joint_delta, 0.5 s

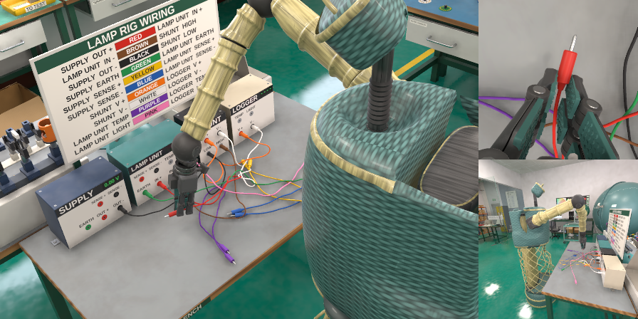R joints 114 17 38 112 -86 -32 27, 662 3 850, 10 16 -98, 85 -52 0, 13. Torso joints 699. Base. Camera -321 911 2064, 50 -61 -62, -81 -58 -8

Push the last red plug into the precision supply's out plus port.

R496365514406491462996488 B500500500
